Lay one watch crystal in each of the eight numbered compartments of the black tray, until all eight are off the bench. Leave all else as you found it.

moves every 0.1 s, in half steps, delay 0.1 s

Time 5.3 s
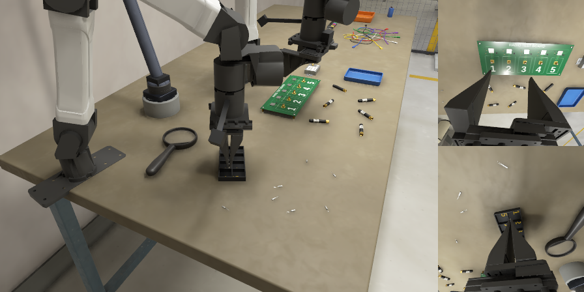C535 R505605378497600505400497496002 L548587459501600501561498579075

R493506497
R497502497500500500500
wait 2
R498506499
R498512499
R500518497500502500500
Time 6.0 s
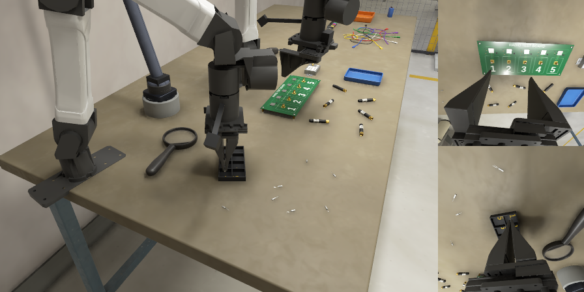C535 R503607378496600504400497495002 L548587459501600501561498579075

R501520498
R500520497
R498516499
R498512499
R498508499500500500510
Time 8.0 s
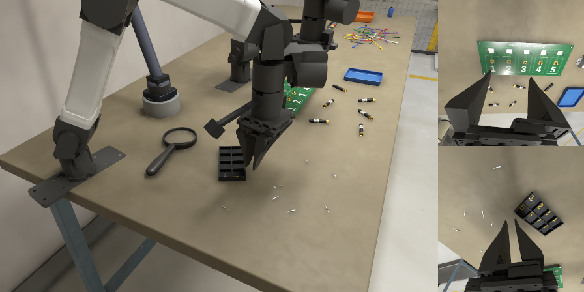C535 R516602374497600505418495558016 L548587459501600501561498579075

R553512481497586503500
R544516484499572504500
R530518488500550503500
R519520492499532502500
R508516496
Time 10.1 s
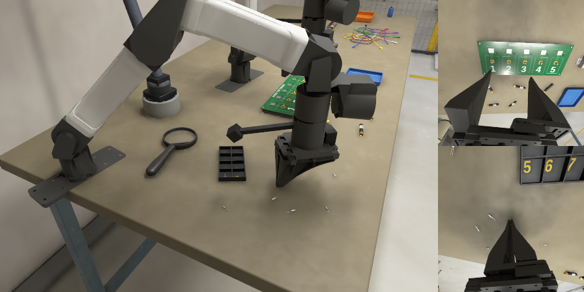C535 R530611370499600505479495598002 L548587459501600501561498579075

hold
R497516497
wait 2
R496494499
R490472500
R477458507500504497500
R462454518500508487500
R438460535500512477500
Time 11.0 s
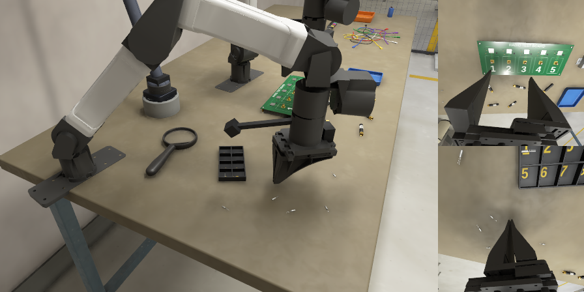C535 R527608371498600505479494598002 L548587459501600501561498579075

R420476551501514473500
R411496557500514474500
R410510551500516477500
R429518538500512484500
R452518525500508490500
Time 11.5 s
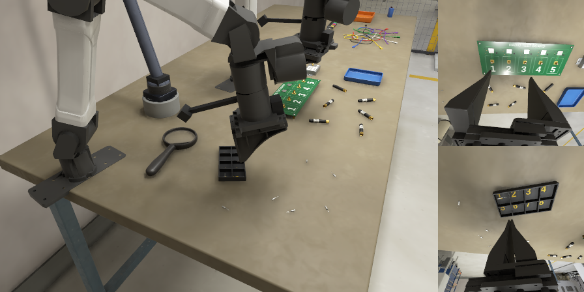C535 R510603382520598505490497599002 L548587459501600501561498579075

R477512512
R489506504
hold
hold
R496504499
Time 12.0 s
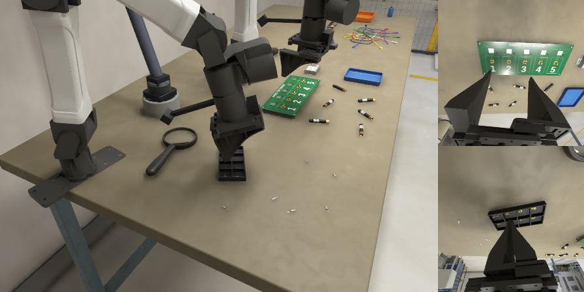C535 R504606385524597505493497600002 L548587459501600501561498579075

R494510501
R496516502
R500516500
R501516498
R500514497
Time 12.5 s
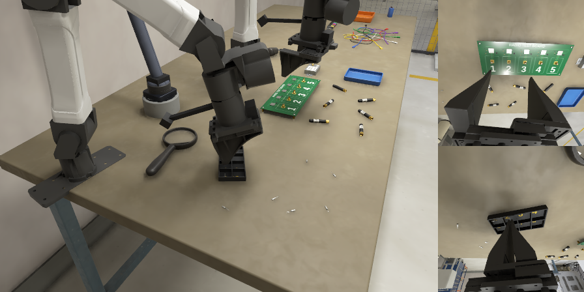C535 R503608385525597505493497600002 L548587459501600501561498579075

R497512500
R499508502499500502506
hold
hold
hold
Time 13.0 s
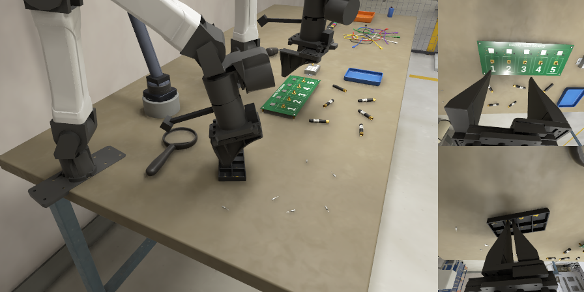C535 R503610385524597504493497600007 L548587459501600501561498579075

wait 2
R500490500
R498478496499504502500
R498466478499514504500
R498460458499528507508
R501468432503546512500
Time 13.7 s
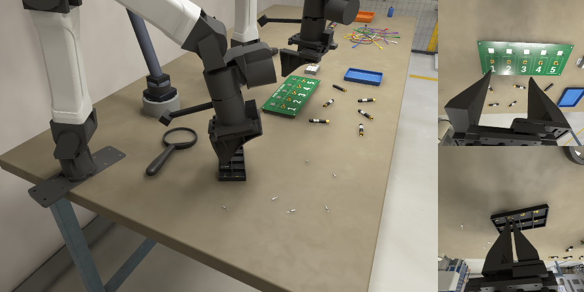C535 R503606382521598503499497600007 L548587459501600501561498579075

R502482412503562518500
R498502401505566522500
R491514403508564522500
R490522423507550516500
R494522449505532509500
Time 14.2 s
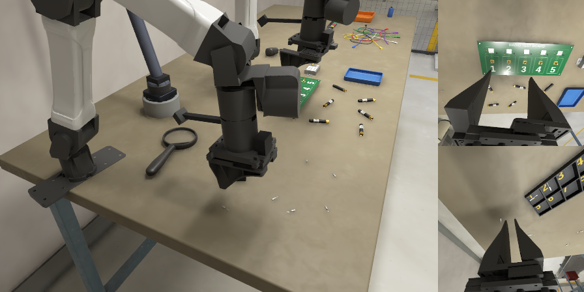C535 R502604361507600500547497588015 L548587459501600501561498579075

R498516473503516505500
R500508490502506501500
hold
hold
hold
R500510500
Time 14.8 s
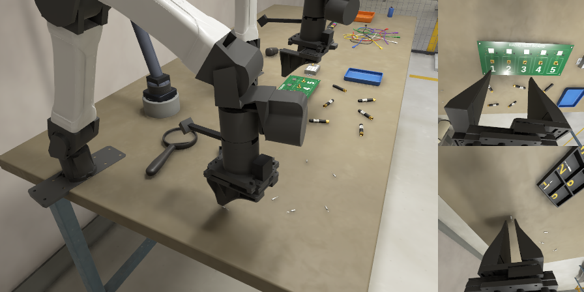C535 R502607356504600501556497583015 L548587459501600501561498579075

R503520500
R502522501
R500518500
R499514502
R500514500
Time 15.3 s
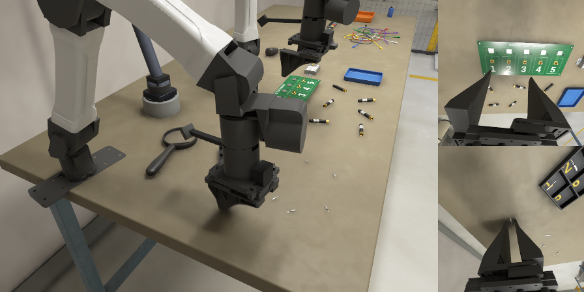C535 R502610356505600500556497583015 L548587459501600501561498579075

R499512502
R499510502
R499512502502500501491
hold
R499512502
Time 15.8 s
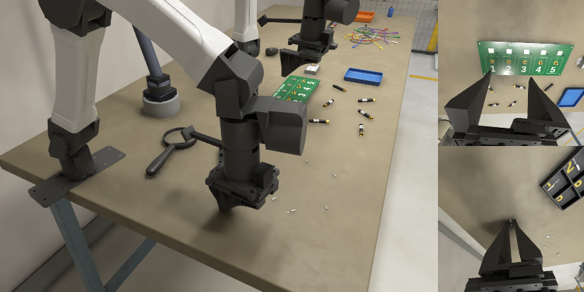C535 R502611356505600500556497583004 L548587459501600501561498579075

R497512503502500501497
hold
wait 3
R497492503
R497472507502498501500
R498460519502492501500
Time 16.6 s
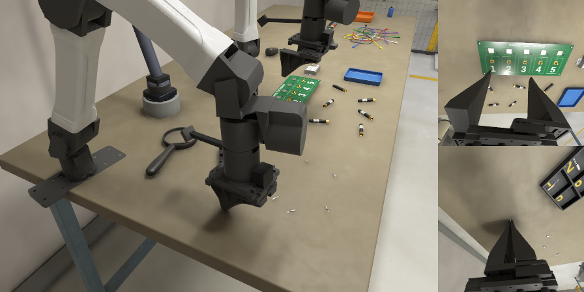C535 R502611356504600501556497583002 L548587459501600501561498579075

R502454535500482500500
R505462561501466498500
R505476583503454500500
R504488598503446503500
R500496602503444505500
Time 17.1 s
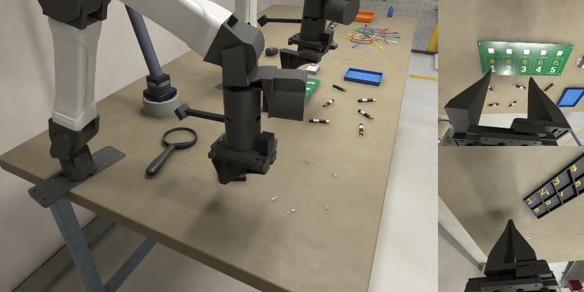C535 R502603367502600503538497593002 L548587459501600501561498579075

R496502597501448506500
R496506584501454506500
R497510562502468504500
R497512542500480503500
R499510520499490502500
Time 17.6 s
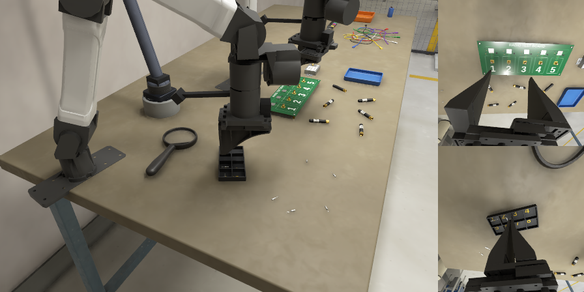C535 R502603389497600504498496600002 L548587459501600501561498579075

R498508509
R497506503502498501500
hold
hold
R498510499
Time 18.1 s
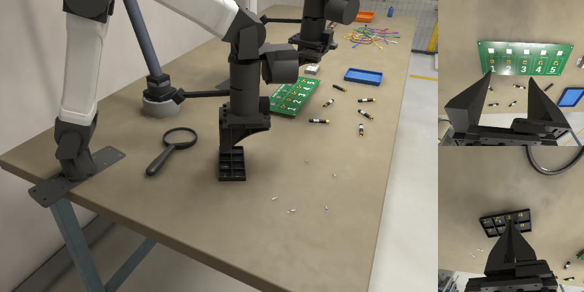C535 R502605391497600504494496600002 L548587459501600501561498579075

R498516499
R498522499
R498524499
R500522500
R500518500
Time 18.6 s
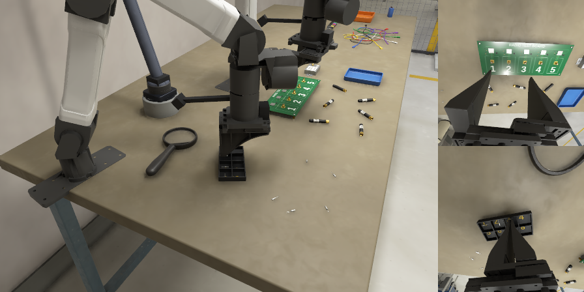C535 R502608391497600504494496600002 L548587459501600501561498579075

R500512500
R498510499500500503510
R498506499500500503507
hold
R500506500500500500500
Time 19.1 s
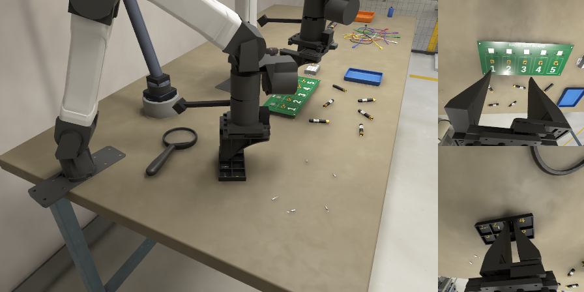C535 R502610391496600504494496600008 L548587459501600501561498579075

hold
hold
R499492502
R501476498
R513464484501492498500
R528460471502482494500
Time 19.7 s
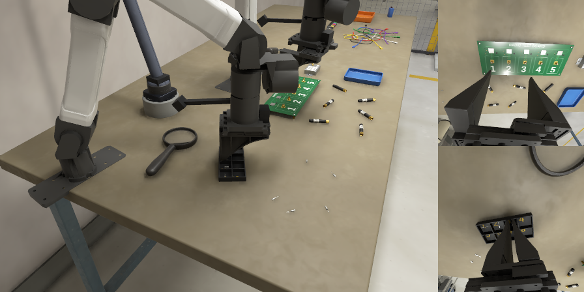C535 R501608391495600504494496600008 L548587459501600501561498579075

R548468446502468491500
R563484428502458491508
R573500415503450493500
R573508412505448494500
R565514416506450492500
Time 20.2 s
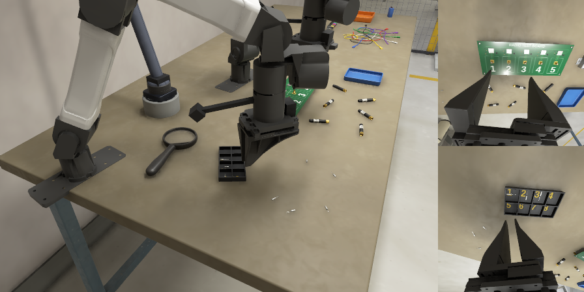C535 R516603376501600505462495592016 L548587459501600501561498579075

R556518427505456494500
R540520447504468495500
R528520466503480497500
R513516484
R508510493
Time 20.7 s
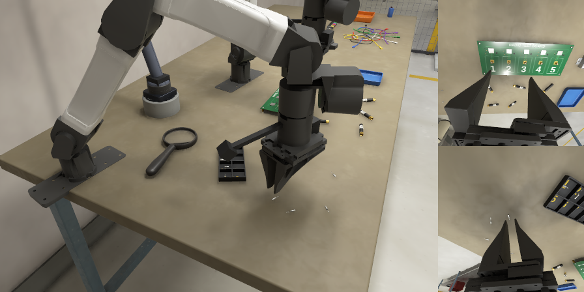C535 R526607362503600509437495577016 L548587459501600501561498579075

R504506498
hold
hold
R500512500
R500520500
R499524502500500500500
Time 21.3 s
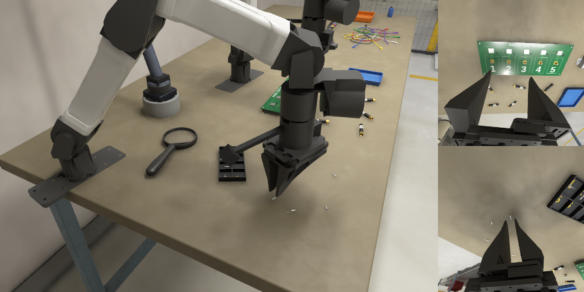C535 R527608361504600509437495577016 L548587459501600501561498579075

R499520502
R498516499
R498514499
R499514502
R497514503
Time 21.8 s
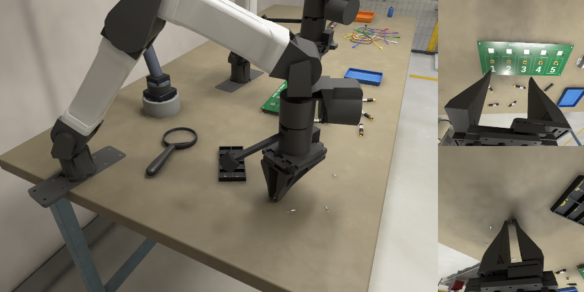C535 R527611362504600509437496577016 L548587459501600501561498579075

R496514502502500501490
hold
R499514502
hold
R500514497499500502500
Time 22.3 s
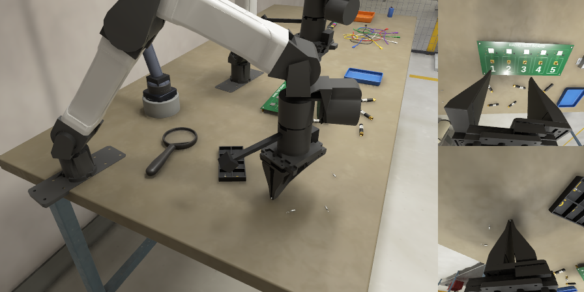C535 R526611362504599509437495577002 L548587459501600501561498579075

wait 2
R500494497
R497474500
R494464511499506502500
R487462523497514500500
R475466547496524502500
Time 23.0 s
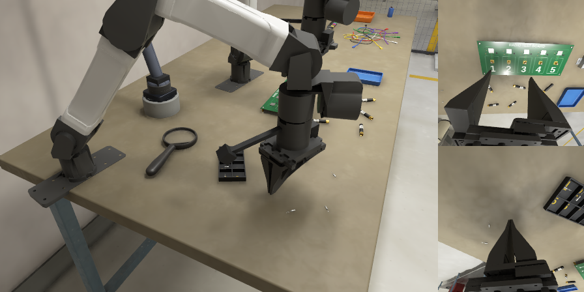C535 R525608363502600509438494578002 L548587459501600501561498579075

R462474570495532503500
R452484582495540506500
R444492586497544507500
R440496585497544507500
R437498582497542507500
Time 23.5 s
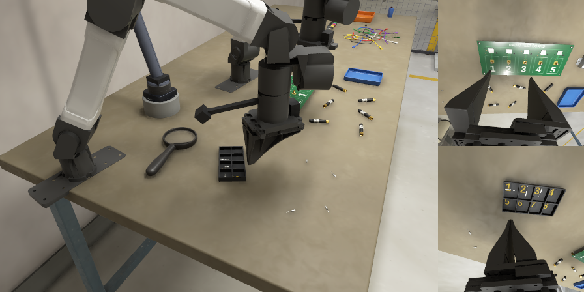C535 R515603381500600506466495594002 L548587459501600501561498579075

R444502576497538507500
R454506563496532505500
R468508543497522503500
R477508525497514503500
R490506512
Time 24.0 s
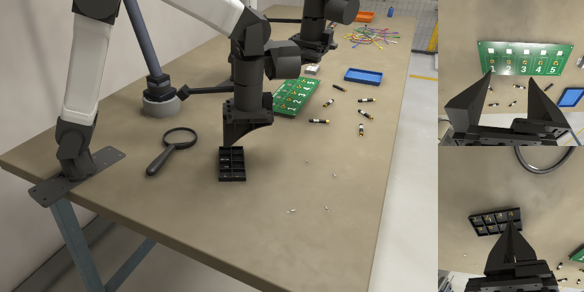C535 R503605397496600504492496600002 L548587459501600501561498579075

R496504505
hold
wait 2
R500506500
R500512500
R499516502
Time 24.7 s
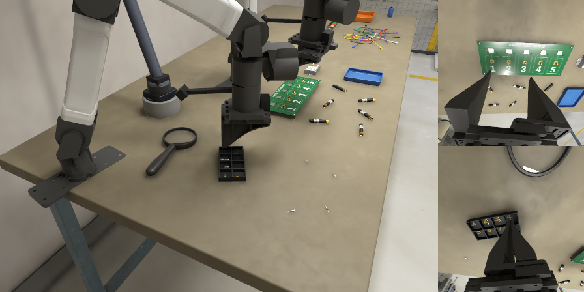C535 R502606398495600504494496600002 L548587459501600501561498579075

R499520502
R499522502
R500518500
R498512499
R497508500500500500506
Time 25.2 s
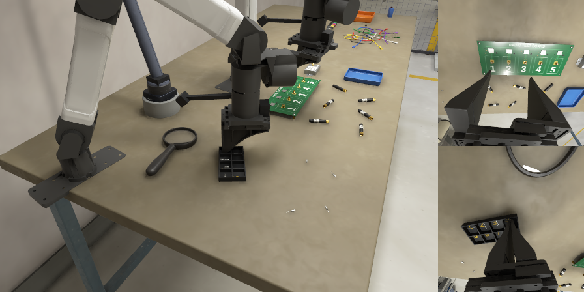C535 R502610398496600504494496600002 L548587459501600501561498579075

hold
hold
hold
hold
hold
R497492500
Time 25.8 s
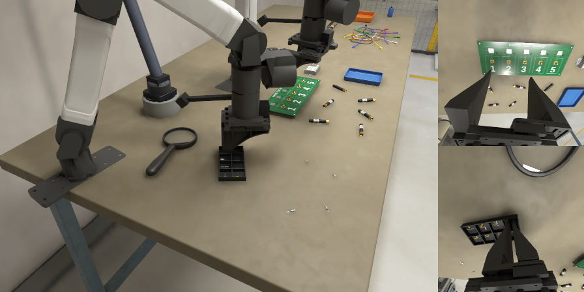C535 R502610398496600504494496600006 L548587459501600501561498579075

R499478502499502502500
R507468498499510502500
R522464495498522499500
R541470494498542496500
R556482491497562497500
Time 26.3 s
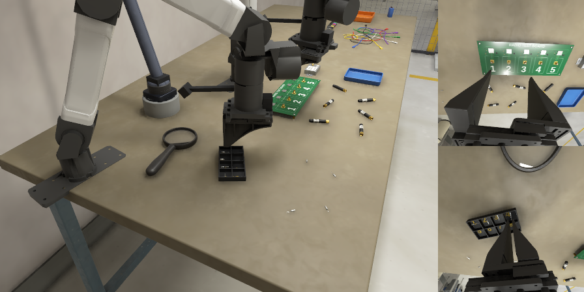C535 R504605398495600504500496600006 L548587459501600501561498579075

R567492484497580500500
R572496481496590502509
R577496480493596502500
R581498483493598502500
R582500484493600502500
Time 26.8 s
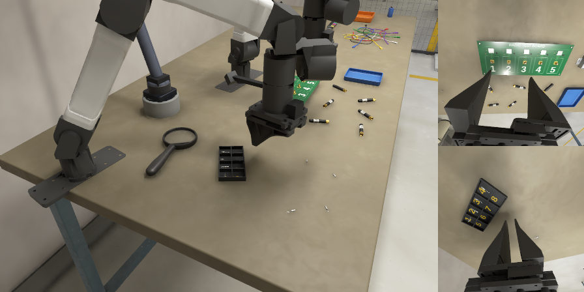C535 R522602394499600502568500573015 L548587459501600501561498579075

R582504484493598502500
R579508484493592502500
R574510485495584503500
R561514488496570505500
R547518492495556503500
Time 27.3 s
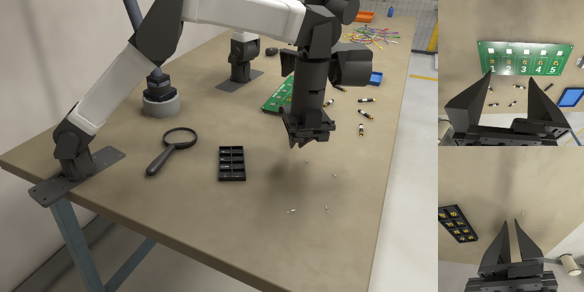C535 R541602391497600499600503503015 L548587459501600501561498579075

R528520494496536502500
R516518493499522502500
R508514499
R506510499
hold
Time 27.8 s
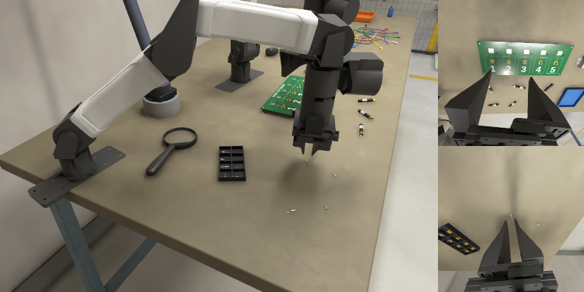C535 R546606390495600498598505480015 L548587459501600501561498579075

hold
R500514500
R501524498
R500528497
R503520500
R500520500
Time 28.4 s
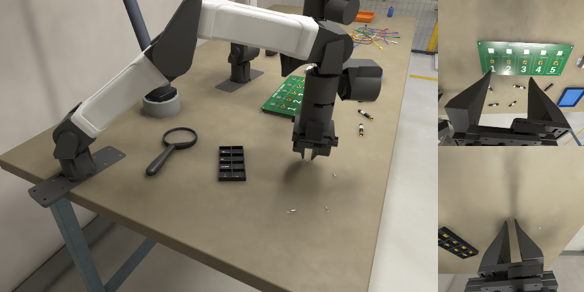C535 R547609390495600498598505481015 L548587459501600501561498579075

R500518497
R497518497
R497518497
R497520497499500502490
hold
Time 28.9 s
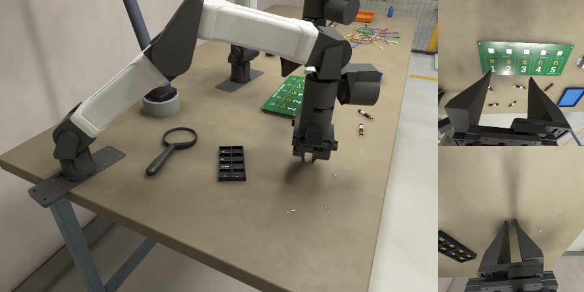C535 R547610390496600498598504481015 L548587459501600501561498579075

hold
hold
hold
hold
R500496497
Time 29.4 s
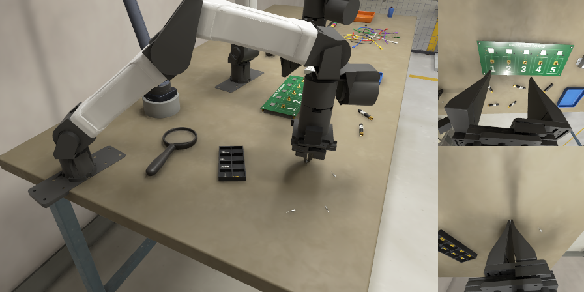C535 R547610390496600498598504481002 L548587459501600501561498579075

R495474496
R483464492500498500500
R463466488501494498500
R437468480503488497500
R413474474504482495500
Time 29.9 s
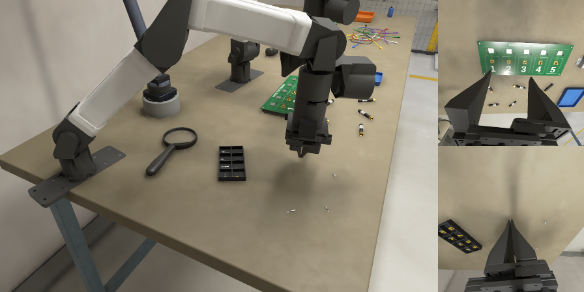C535 R541605389494600499598505484002 L548587459501600501561498579075

R399486470507478495500
R391498469507478498500
R395506475508480499500
R404508479507482501500
R427508485506486499500
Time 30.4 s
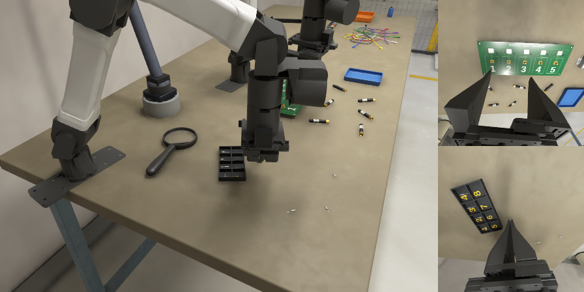C535 R517604381498600503600502501002 L548587459501600501561498579075

R456508491503492500500
R480506497
hold
hold
hold
R496504502
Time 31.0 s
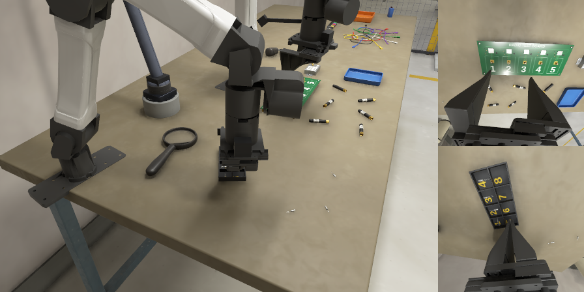C535 R509606380497600504600503506002 L548587459501600501561498579075

R493510502
R493514499
R497516500
R500514500
R500512500
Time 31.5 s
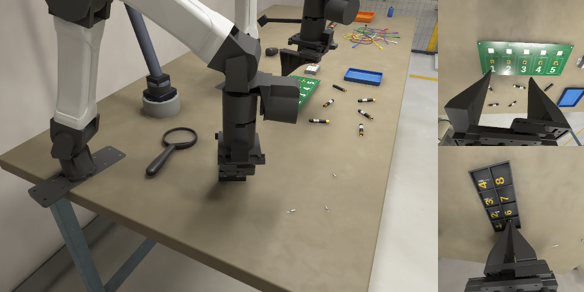C535 R508609380497600504600502506002 L548587459501600501561498579075

R500510500
R499510502502500501506
hold
hold
hold
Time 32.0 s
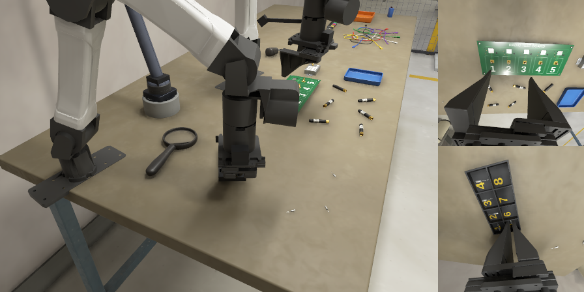C535 R509610380498600504600502506007 L548587459501600501561498579075

R498490499
R498476499502498501500
R505466494501490498500
R514462488501478496500
R523468478501458496500
R531480468503438497500
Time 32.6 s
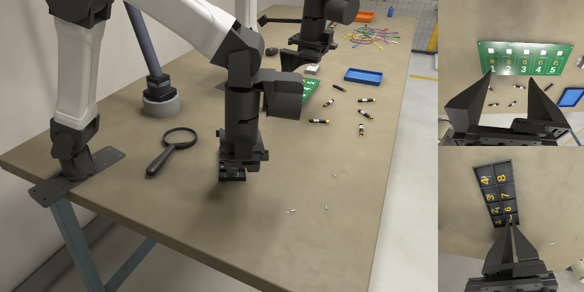C535 R509605379497600505599502513007 L548587459501600501561498579075

R535490459503422497500
R539494454503410497508
R543500453504406495500
R544506451504404495500
R546508449504402495500
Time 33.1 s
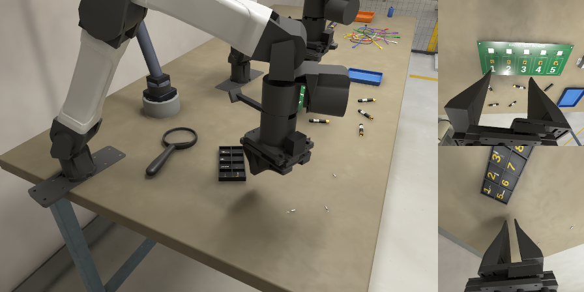C535 R518601369498600505570498571015 L548587459501600501561498579075

R543510453501402496500
R541512456501408496500
R537514458503418497500
R533516465503432497500
R527516476501446498500
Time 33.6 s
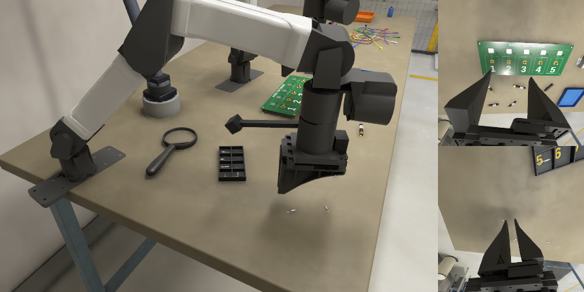C535 R529603358498600505498495600015 L548587459501600501561498579075

R518516484501464498500
R512516489501480498500
R505512497500490500500
R503510497
hold
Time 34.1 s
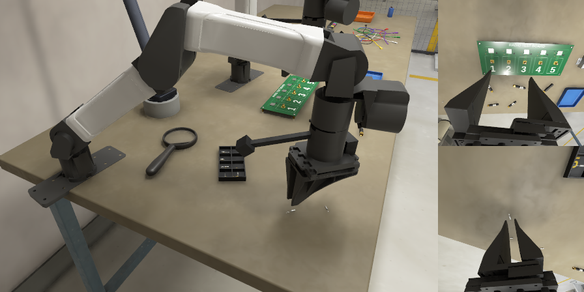C535 R533606354498600505469495595015 L548587459501600501561498579075

hold
R501504498
hold
R500506500
R498514499
R497524500500498500500
R497524500
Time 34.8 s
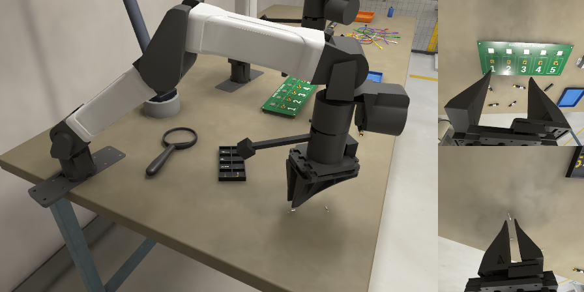C535 R533607353498600505469495595015 L548587459501600501561498579075

R500516497
R503508497
R501510498
R501514498
R501518498500500500491
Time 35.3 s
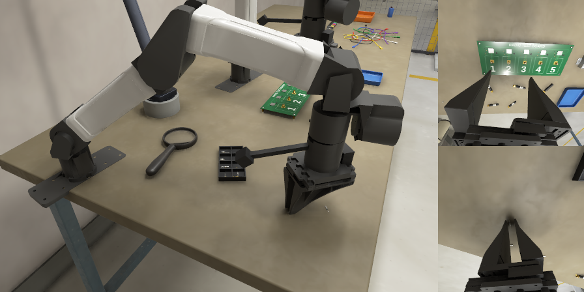C535 R533611354498600505469495595015 L548587459501600501561498579075

hold
hold
R501516498
hold
hold
R500496497
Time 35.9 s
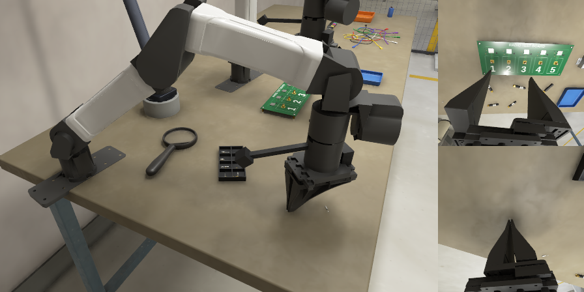C535 R533611354498600505469495595003 L548587459501600501561498579075

R500476500500498500500
R494464511501488498500
R488462521502474491500
R477466541504450485500
R465472559509430482500
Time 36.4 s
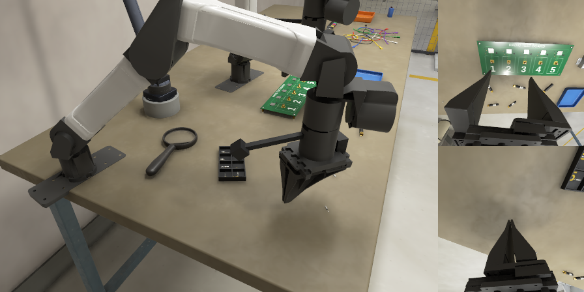C535 R530605357500600506458494590003 L548587459501600501561498579075

R452484572512416482500
R446492577515412484500
R442500582517410485500
R442504582520412488500
R445506571518422491500
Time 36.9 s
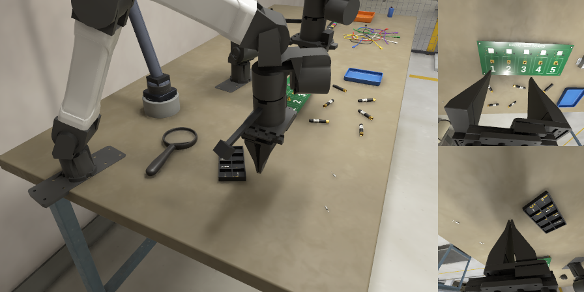C535 R519603375506598521408497539003 L548587459501600501561498579075

R455504559515434494500
R469504542511454496500
R480504525507472498500
R490504512504486498500
hold
